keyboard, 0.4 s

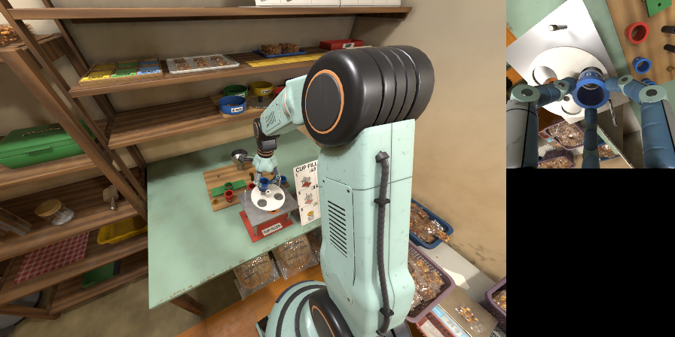R 45 533 475, 0 100 -1, 57 0 82, 41, tips 0 -28 146, 25 14 146, -24 15 146. Base. Head -24 44. Camera 1576, 0 70 72, 100 0 0

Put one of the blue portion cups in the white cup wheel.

> a1 f6 w1 i1 l1 x15
